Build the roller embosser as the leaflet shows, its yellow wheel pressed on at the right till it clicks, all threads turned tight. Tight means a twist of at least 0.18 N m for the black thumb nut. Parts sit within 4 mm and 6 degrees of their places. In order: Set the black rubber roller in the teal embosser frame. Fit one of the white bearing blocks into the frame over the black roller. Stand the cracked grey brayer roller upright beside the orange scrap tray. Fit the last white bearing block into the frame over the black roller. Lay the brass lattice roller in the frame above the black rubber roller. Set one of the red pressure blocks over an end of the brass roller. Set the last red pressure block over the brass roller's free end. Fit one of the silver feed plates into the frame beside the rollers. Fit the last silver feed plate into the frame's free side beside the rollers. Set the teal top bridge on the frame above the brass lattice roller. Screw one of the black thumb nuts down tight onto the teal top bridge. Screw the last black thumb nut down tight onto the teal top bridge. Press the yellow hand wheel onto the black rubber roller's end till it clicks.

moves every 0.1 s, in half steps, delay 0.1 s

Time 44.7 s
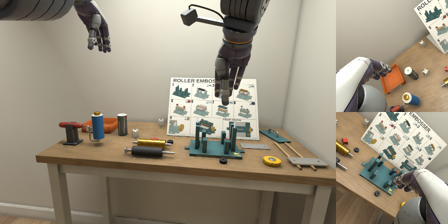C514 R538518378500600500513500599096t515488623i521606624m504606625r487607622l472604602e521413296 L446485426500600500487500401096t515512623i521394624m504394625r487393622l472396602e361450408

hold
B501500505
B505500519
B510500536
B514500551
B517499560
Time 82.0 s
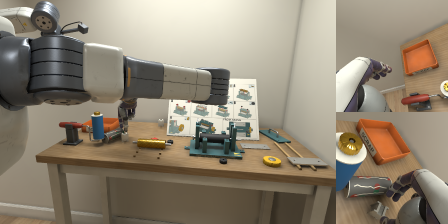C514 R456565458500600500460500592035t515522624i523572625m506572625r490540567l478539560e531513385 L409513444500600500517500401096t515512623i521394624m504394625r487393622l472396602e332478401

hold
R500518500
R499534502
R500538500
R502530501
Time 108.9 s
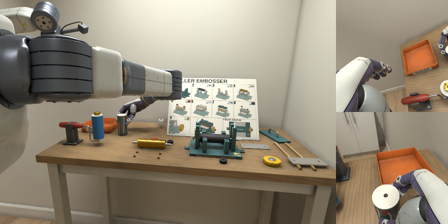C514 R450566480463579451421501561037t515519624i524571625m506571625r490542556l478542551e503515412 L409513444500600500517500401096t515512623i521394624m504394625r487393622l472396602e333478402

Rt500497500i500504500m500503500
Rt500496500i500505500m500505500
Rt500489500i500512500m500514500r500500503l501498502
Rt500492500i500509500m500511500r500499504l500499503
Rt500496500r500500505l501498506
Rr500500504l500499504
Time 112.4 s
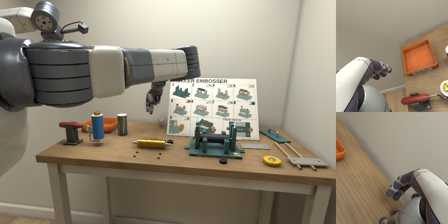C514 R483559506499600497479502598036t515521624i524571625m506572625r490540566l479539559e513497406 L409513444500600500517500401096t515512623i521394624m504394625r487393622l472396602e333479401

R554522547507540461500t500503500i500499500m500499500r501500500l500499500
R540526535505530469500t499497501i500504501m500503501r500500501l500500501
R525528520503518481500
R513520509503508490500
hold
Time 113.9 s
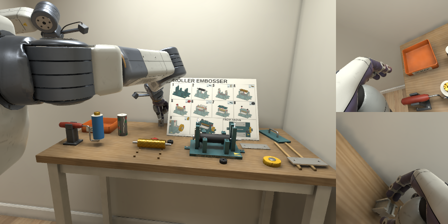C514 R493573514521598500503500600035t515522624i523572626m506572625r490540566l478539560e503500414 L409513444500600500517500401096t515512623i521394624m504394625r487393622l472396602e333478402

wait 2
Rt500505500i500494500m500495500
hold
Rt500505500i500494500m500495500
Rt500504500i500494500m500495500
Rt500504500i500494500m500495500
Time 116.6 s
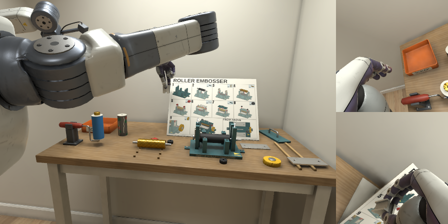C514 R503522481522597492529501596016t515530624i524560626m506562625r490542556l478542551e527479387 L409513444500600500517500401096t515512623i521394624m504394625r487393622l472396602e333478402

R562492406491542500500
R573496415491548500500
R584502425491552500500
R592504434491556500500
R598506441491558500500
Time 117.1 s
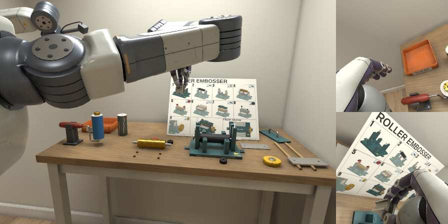C514 R518520459517597480561506579016t515530624i524560626m506562625r489542556l478542551e534484376 L409513444500600500517500401096t515512623i521394624m504394625r487393622l472396602e333478402

R605510448489562499500e510510481
R606512455489562499500
R609512459489562499500
R609516461490562501500
R607526462491560500500
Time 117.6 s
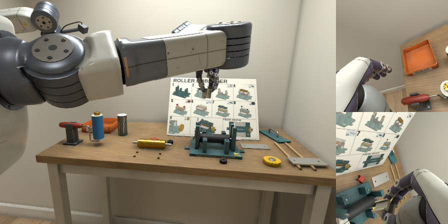C514 R547522445500594467594511531016t515530624i524560626m506562625r489542556l478542551e537488372 L409513444500600500517500401096t515512623i521394624m504394625r487393622l472396602e333478402

R599540465491556500500
R582558469492546498500
R559576479494534499500e495506509
R536580488496520498500e498512504
R517568493e502518501
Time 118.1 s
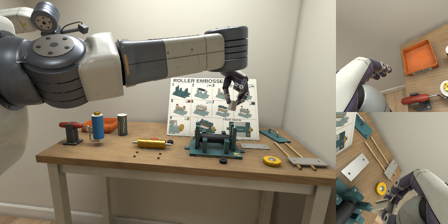C514 R567536437484592464599513490016t515531624i524560626m506562625r489542556l478542551e536490375 L409513444500600500517500401096t515512623i521394624m504394625r487393622l472396602e333478402

R505546498501504498500e503520499
R500522500
hold
hold
hold
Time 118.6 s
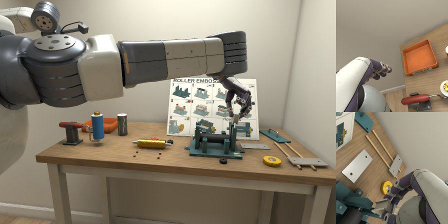C514 R568544437484592465598512487016t515531624i524560626m506562625r489542556l478542551e537493375 L409513444500600500517500401096t515512623i521394624m504394625r487393622l472396602e333478402

R500506500499504497500t504521493i497487495r500501500
R500512500497508494500
R500512500
R500510500
R497506501
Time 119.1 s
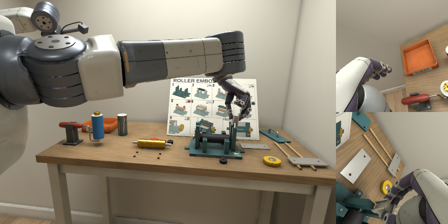C514 R568546437486592464598509483016t515530624i523560626m506561625r490543556l478542551e536493376 L409513444500600500517500401096t515512623i521394624m504394625r487393622l472396602e333478402

R495504502
R497504505
R499504506
R500502504504500497500
R498502499507502495500
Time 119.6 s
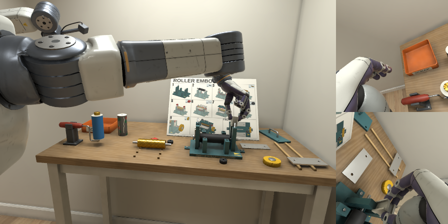C514 R568547437486592464598509483016t515530624i523560626m506561625r490543556l478542551e536493377 L409513444500600500517500401096t515512623i521394624m504394625r487393622l472396602e333478402

R497506494512502491500
R495508493514502487500
R497510494509500491500
R500510496504500497500
hold
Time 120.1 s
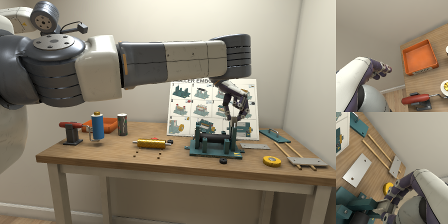C514 R567547437493596472599502483016t516530624i523560625m506560624r490543556l478542551e538495372 L409513444500600500517500401096t515512623i521394624m504394625r487393622l472396602e332478402

Rt502522493m500493498
hold
R504506497
R503500499500500500500
R504494502496500503500
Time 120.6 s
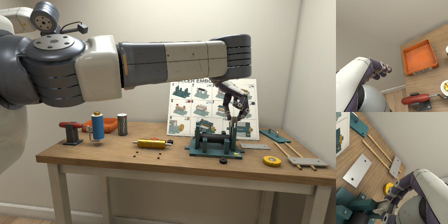C514 R567548437493596472599502483016t515530624i523560625m507561625r490543556l478542551e539495371 L409513444500600500517500401096t515512623i521394624m504394625r487393622l472396602e333478402

R505488503493500505500
R506486501489500508500
R507488499488500509500
R506492501491500509500
hold
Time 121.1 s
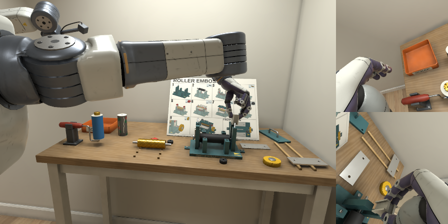C514 R569545437486593465598508483016t515530624i523560625m507561625r490543556l478542551e536493376 L409513444500600500517500401096t515512623i521394624m504394625r487393622l472396602e333478402

hold
hold
R500506496503500504500
R500512496503500506500
R502514496
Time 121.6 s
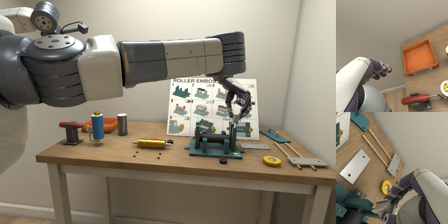C514 R568545436484592465598510483016t515530624i523560625m507561625r490543556l478542551e536493376 L409513444500600500517500401096t515512623i521394624m504394625r487393622l472396602e333478402

R500510500501500503500
R497506501
R494506503t504522492i499488496m499491496
R497506505
R501504507
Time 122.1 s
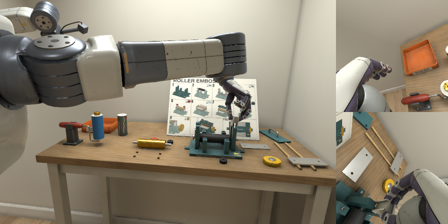C514 R568547436483592466598512483016t515530624i524560626m506561625r490543556l478542551e537494375 L409513444500600500517500401096t515512623i521394624m504394625r487393622l472396602e333478402

R500502504504500497500
R498504499507500495500
R497506494512502491500
R496510491514502487500
hold
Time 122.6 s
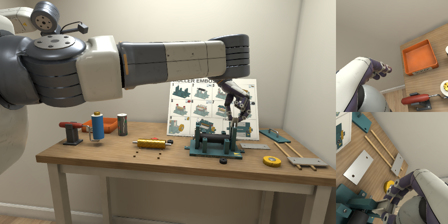C514 R568549436489596473598507483016t515530624i524560626m506561625r490543556l478542551e539496371 L409513444500600500517500401096t515512623i521394624m504394625r487393622l472396602e333478402

R498502499504500497500
hold
hold
R497506496508500493500
R494516494514500487500
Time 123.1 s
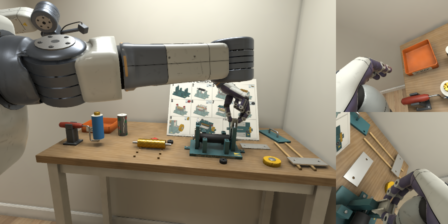C514 R567549436492597476598504483016t515530624i524560626m506561625r490543556l478542551e540497368 L409513444500600500517500401096t515512623i521394624m504394625r487393622l472396602e333478402

R496532495512500491500
R498542499
R500542500
R500532500
R500518500
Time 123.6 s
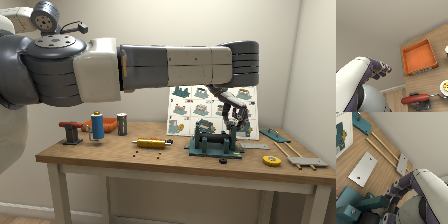C514 R567558435496598481599501483016t515530624i524560626m506561625r490543556l478542551e541499366 L409513444500600500517500401096t515512623i521394624m504394625r487393622l472396602e333478402

hold
hold
hold
Rt501511497i498494498m500495498
Rt501500500i500499500m500499500
Rt500498500i500502500m500502500
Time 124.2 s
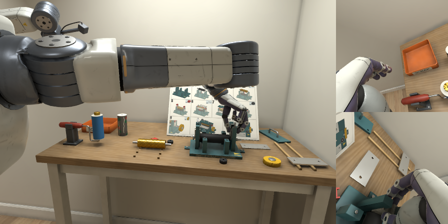C514 R567559435496598481599501483017t515529624i524560626m506561625r490543556l478542551e540499366 L409513444500600500517500401096t515512623i521394624m504394625r487393622l472396602e333478402

Rt500497500i501504500m500504500
Rt500491500i501513500m500511500r500499502l500499501
Rt500486500i500517500m500515500r500500504l501497503
Rt500490500i499512500m500511500r500499504l500499504
Rt500496500r501497504l501499503
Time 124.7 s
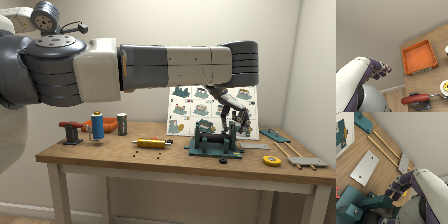C514 R567559436496598481599501483046t515516624i525577626m506576625r490542560l478540553e540499366 L409513444500600500517500401096t515512623i521394624m504394625r487393622l472396602e333478402

Rr500498504l501499506
Rr500499505
hold
hold
R500486500r500500502
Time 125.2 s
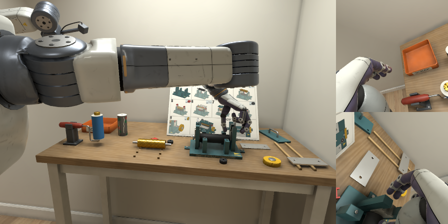C514 R567559436496598481599501483047t515516624i524578626m506578625r490540565l479539559e540499366 L409513444500600500517500401096t515512623i521394624m504394625r487393622l472396602e333478402

R498464499
R481444501501490498500
R452438504505474496500
R425446505507458495500
R410462503507448495500
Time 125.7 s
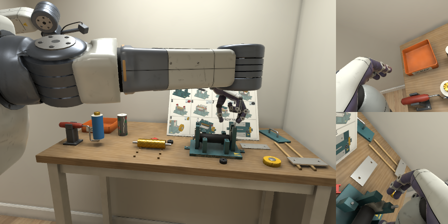C514 R558546436501599484600499500047t515516624i524578626m506578625r490540567l479539559e542501361 L409513444500600500517500401096t515512623i521394624m504394625r487393622l472396602e333478402

R402476504507444495500
R400484508507442495500r500500499
R401490506509442496500
R400498505508440498500
R400508505510442499500e501518478
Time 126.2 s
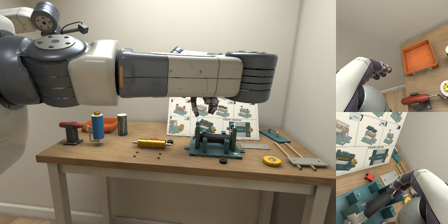C514 R533542438512599495586492550047t515516624i524578626m506578625r490540566l479539559e543504354 L409513444500600500517500401096t515512623i521394624m504394625r487393622l472396602e333478402

R401518506510442499500e501520482
R401528506509442500500
R401538506510442503500
R402546504510442503500
R404550505510442503500
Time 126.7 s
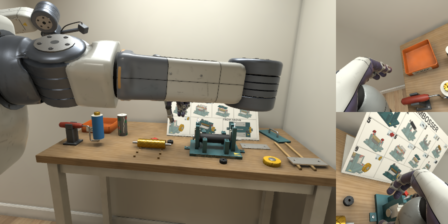C514 R507550440512599511549485586047t515516624i524578626m506578625r490540566l479539559e544507350 L409513444500600500517500401096t515512623i521394624m504394625r487393622l472396602e333478402

R409554505509444505500
R415558506509446505500
R434558505507458504500
R464556503504476502500
R488542501
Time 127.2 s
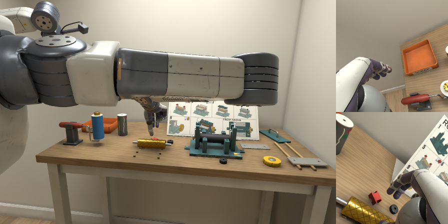C514 R488562441504598520514480597047t515516624i524578626m506578625r490540566l479539559e544506351 L409513444500600500517500401096t515512623i521394624m504394625r487393622l472396602e333478402

R498522499
R500506500
hold
hold
R499514502502500501500
R499528502
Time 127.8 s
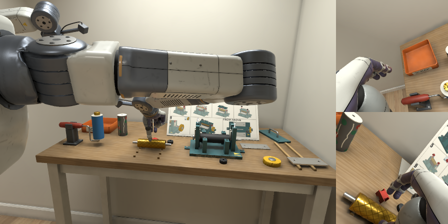C514 R487566441503598520512479597047t515516624i524578626m506578625r490540566l479539559e543506353 L409513444500600500517500401096t515512623i521394624m504394625r487393622l472396602e333478402

R498534499501502503500
R500532500
R500528500
R500524500
R500516500
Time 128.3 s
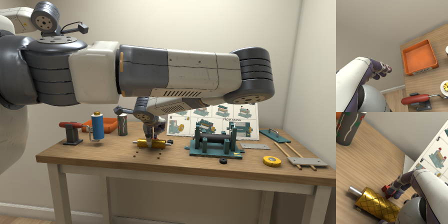C514 R487574442502598521514479597047t515516624i524578626m506578625r490540566l479539559e543505357 L409513444500600500517500401096t515512623i521394624m504394625r487393622l472396602e333478402

R500506500
hold
hold
Rt500505500i500494500m500495500
hold
Rt500505500i500493500m500495500
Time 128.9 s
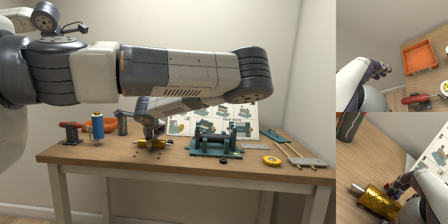C514 R487576442502598521514479597040t515519624i524573626m506574625r490540566l479539559e543504357 L409513444500600500517500401096t515512623i521394624m504394625r487393622l472396602e333478402

Rt500504500i500493500m500495500
Rt500504500i500493500m500495500
Rt500504500i500498499m500495500
Rt500507498i499494498m500497498
Rt502522494i498487496m499491496r500501498l500501498
Rt503535487i497480494m499484493r500500497l501500497
Rt504538485i497478493m499482493r500500497l501500497
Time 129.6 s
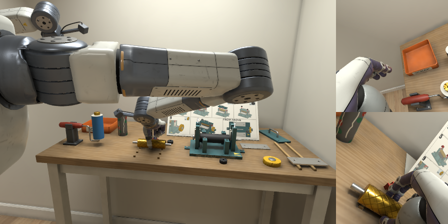C514 R487576442502598521514479597031t515523624i524569626m506569625r490541565l479539558e543504357 L409513444500600500517500401096t515512623i521394624m504394625r487393622l472396602e333478402

R501486498i497478493r500500497l501500497
R504462500m500482493r500500497
R521436500r500500497l500500498e509506455
R548424496t504538484r500500497l500500498e509506428
R570418492e506510412
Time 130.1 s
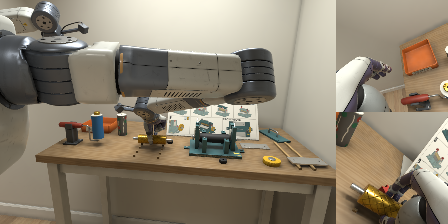C514 R489569442502598521514479597030t515523624i523568626m507568625r490540560l479539554e544505352 L409513444500600500517500401096t515512623i521394624m504394625r487393622l472396602e333478402

R583418493r500501498l500501498e500514416
R587422495e496514427
R590430494501498498500e494512440
R594438494r499501498l500501499e493510451
R600448492e492514455
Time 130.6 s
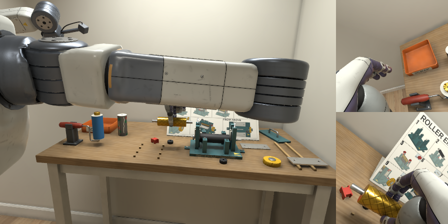C514 R510550440502598521513479597030t515524624i523568626m507568625r490541558l479540552e544508332 L409513444500600500517500401096t515512623i521394624m504394625r487393622l472396602e333478402

R604462492500500500500
R607482492r500502499l500501500
R609496493e495506479
R607502492
R585514494
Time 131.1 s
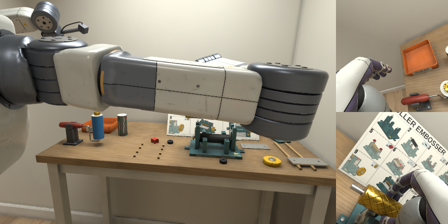C514 R540543438502598521513479597030t515524624i523568626m507568625r490543556l478542551e542510322 L409513444500600500517500401096t515512623i521394624m504394625r487393622l472396602e332478402

R550528495499500497500
R520528497
R505514498
hold
hold
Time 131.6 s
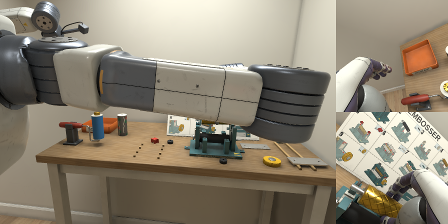C514 R550549438503598520512479597030t515524624i523568626m507568625r490543556l478542551e542510322 L409513444500600500517500401096t515512623i521394624m504394625r487393622l472396602e333478402

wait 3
R496494498
hold
Rt505538485
hold
hold
R498514499501502503500
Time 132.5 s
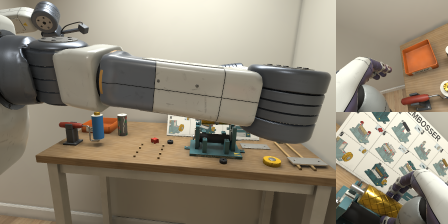C514 R550548437503598520513479597030t515524624i523568626m507568625r490543556l478542551e542510322 L409513444500600500517500401096t515512623i521394624m504394625r487393622l472396602e333478402

R498530499502504505500
R498536499e499508502
R498528499
R498522499
R498518499
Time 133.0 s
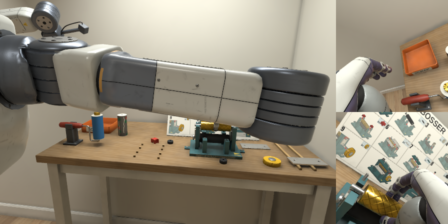C514 R549556438501598521515479597030t515524624i523568626m507568625r490543556l478542551e542511322 L409513444500600500517500401096t515512623i521394624m504394625r487393622l472396602e333478402

hold
hold
hold
R500500500t504530490i498484495m499487495
Rt501511498i500494499m499495499
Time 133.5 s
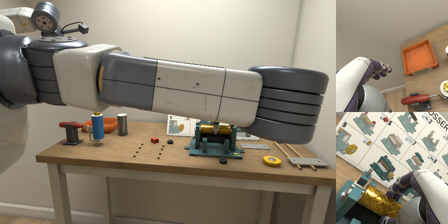C514 R549558438501598521515479597030t515523624i524568626m507568625r490543556l478542551e542511322 L409513444500600500517500401096t515512623i521394624m504394625r487393622l472396602e333478402

Rt500499500i500501500m500501500
Rt500497500i500503500m500503500
Rt500496500i499505500m501505500
Rt500492500i500510500m500511500r500498504l501498502
Rt500494500i500507500m500506500r500499503l500499503
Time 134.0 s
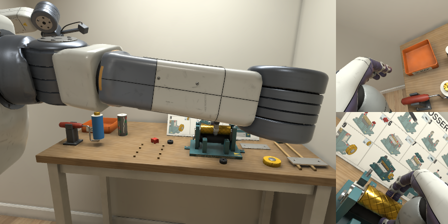C514 R549558438501598521515479597042t515518625i523574626m507575625r490542557l478541552e542511322 L409513444500600500517500401096t515512623i521394624m504394625r487393622l472396602e332478402

Rt500498500r500498507l501498506
Rr500500504
Ri500499500r500500504l500500503
R500498500t500501500r500500502l500500502
Rr500500502l500500502
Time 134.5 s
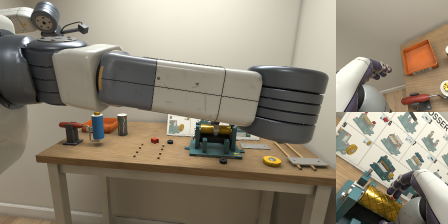C514 R549558437501598521515479597047t515515625i524577626m507578625r490541564l478540558e542511322 L409513444500600500517500401096t515512623i521394624m504394625r487393622l472396602e332478402

R500496500
R497476501r500499501
R489454503500504500500r500499501
R460444510496512500500
R430450521493522501500e508494536
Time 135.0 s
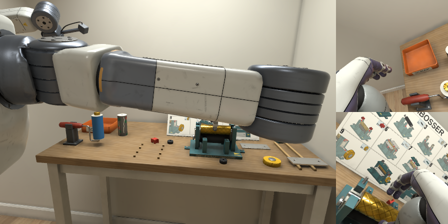C514 R546551438502598520518480596047t515516625i524577626m507578625r490540566l478539559e542510323 L409513444500600500517500401096t515512623i521394624m504394625r487393622l472396602e333478402

R409468530490530501500e511492560
R401490533489532503500e511486576
R398510534491532504500
R399526532491532504500
R401536531491532504500
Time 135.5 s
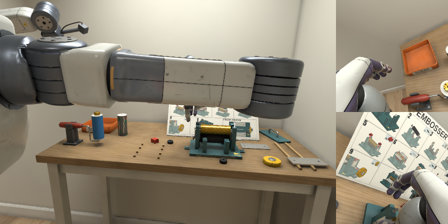C514 R521549446503599511545489589047t515516625i524577626m507578625r490540566l478539559e544505343 L409513444500600500517500401096t515512623i521394624m504394625r487393622l472396602e333478402

R401542531491532504500
R404544530491532504500
R404546530491532504500
R411548529493530505500
R422550526493526505500e450490605
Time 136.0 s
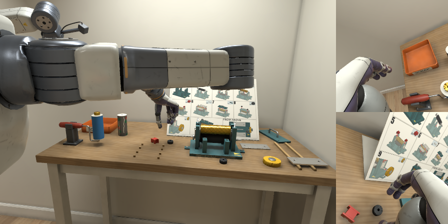C514 R496561453502600503568497573047t515516625i524577626m507578625r490540566l478539559e537500375 L409513444500600500517500401096t515512623i521394624m504394625r487393622l472396602e333478402

R449552515494516503500
R476544507497508501500
R496528500
hold
hold
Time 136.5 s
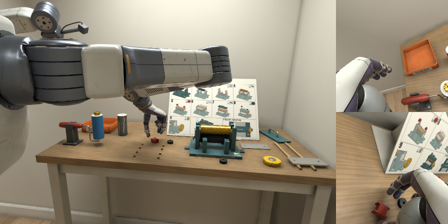C514 R489570455501600500574500567047t515516625i524577626m507578625r490540566l478539559e532501386 L409513444500600500517500401096t515512623i521394624m504394625r487393622l472396602e333478402

hold
R499500502
hold
R500508500t500505500i500495500m499495500
R502520501501498503500
R502530501t500505500m500495500
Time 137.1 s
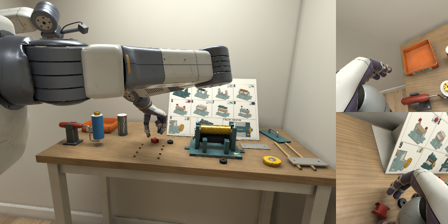C514 R489570456500600500574500567045t515517625i524576626m507576625r490540566l478539559e531501386 L409513444500600500517500401096t515512623i521394624m504394625r487393622l472396602e333478402

R503532499t501508499i500495499m500497499
R501524498t500501500i500499500m501500500
Rm500500501
Ri500502500m500500501
Rt500499500
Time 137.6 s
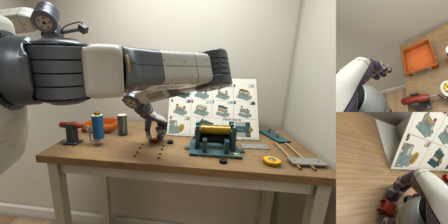C514 R489576455499600500573500568035t515522625i524571626m506572626r490540566l478539559e531503386 L409513444500600500517500401096t515512623i521394624m504394625r487393622l472396602e333478402

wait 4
R502500501
hold
hold
hold
Rt500505500i500495500m500494500
hold
Rt500505500i500495500m500494500
Rt500505500i500495500m500494500
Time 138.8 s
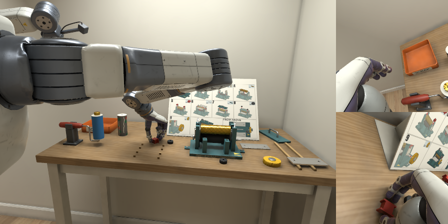C514 R490576456499600500573500568026t515526624i524568625m506566626r490540566l478539559e531503386 L409513444500600500517500401096t515512623i521394624m504394625r487393622l472396602e333478402

Rt500504500i500495500m500494500
Rt500504500i500495500m500494500
Rt500499500i500495500m500499499
Rt500502500i500499500m500498499
Rt501511497i499497499m500494498r500500499l501500499
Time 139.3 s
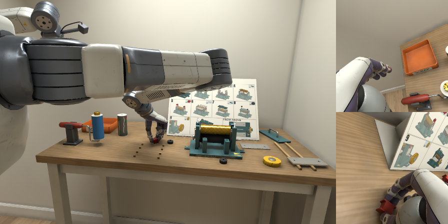C514 R490576456499600500573500568019t515527625i524561626m506561626r490540566l478539559e531503386 L409513444500600500517500401096t515512623i521394624m504394625r487393622l472396602e333478402

Rt502520494i499494497m499491496r500500497l501500497
Rt502524492i498490496m499489495
Rt501522493r500500497l500500497
R503490499498502499500m499489495r500500497
R508472498499506497500i499490497l500501498
